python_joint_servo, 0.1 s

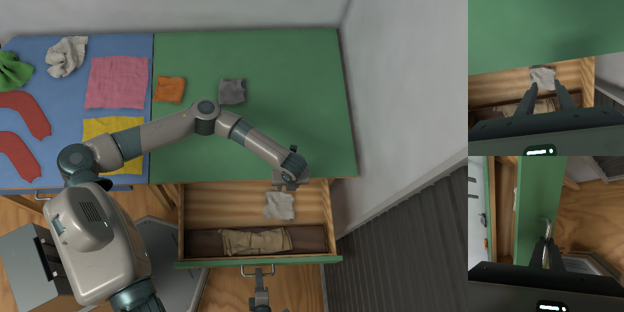R joints -14 54 -11 116 87 -46 34, 440 -268 727, 35 71 -61, -26 -56 -79, 12. L joints 77 6 -80 73 73 -93 130, 673 -49 870, 4 -2 -100, 90 -43 4, 44. Torso joints 685. Base. Camera 298 -313 2357, 16 30 -94, 88 -47 1
right.servo_j([-0.236, 0.938, -0.197, 2.022, 1.521, -0.811, 0.597])
right.gripper.move(0.012)
left.servo_j([1.347, 0.098, -1.390, 1.271, 1.278, -1.618, 2.263])
left.gripper.move(0.044)
torso.move(0.685)
base.move(0.000, 0.000, 0.000)

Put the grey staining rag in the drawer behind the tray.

right.servo_j([-0.235, 0.939, -0.197, 2.022, 1.518, -0.813, 0.605])
right.gripper.move(0.006)
left.servo_j([1.372, 0.188, -1.369, 1.360, 1.326, -1.667, 2.260])
